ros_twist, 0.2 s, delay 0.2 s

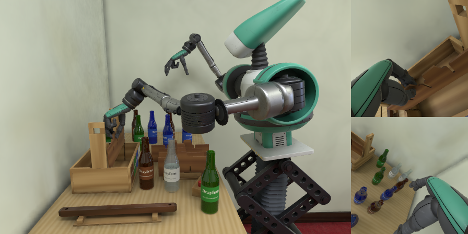R 362 -438 1200, 0 0 -100, 100 0 0, 96, tips 15 -12 123, 23 106 124, 6 106 125, -10 40 66, -21 39 60. L 631 23 971, 7 8 -99, -100 1 -7, 0, tips 15 -39 124, 24 -53 126, 6 -53 125, -10 -43 56, -22 -42 51. Base. Camera 411 916 1238, -3 -98 -21, -100 3 -1

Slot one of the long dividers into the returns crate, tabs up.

right_twist: {linear: {x: 0.000, y: 0.000, z: 0.000}, angular: {x: 0.00, y: 0.00, z: 0.00}}
right_gripper: {position: 0.096}
right_thumb: {thumb_x: 0.000, thumb_y: 0.000, thumb_z: 0.000}
right_index: {index_x: 0.000, index_y: 0.000, index_z: 0.000}
right_middle: {middle_x: 0.000, middle_y: 0.000, middle_z: 0.000}
right_ring: {ring_x: 0.000, ring_y: 0.000, ring_z: 0.000}
right_little: {little_x: 0.000, little_y: 0.000, little_z: 0.000}
left_twist: {linear: {x: 0.002, y: -0.010, z: -0.026}, angular: {x: 0.09, y: 0.00, z: 0.00}}
left_gripper: {position: 0.000}
left_thumb: {thumb_x: 0.000, thumb_y: 0.000, thumb_z: 0.000}
left_index: {index_x: 0.000, index_y: 0.000, index_z: 0.000}
left_middle: {middle_x: 0.000, middle_y: 0.000, middle_z: 0.000}
left_ring: {ring_x: 0.000, ring_y: 0.000, ring_z: 0.000}
left_little: {little_x: 0.000, little_y: 0.000, little_z: 0.000}
cmd_vel: {linear: {x: 0.000, y: 0.000}, angular: {z: 0.00}}
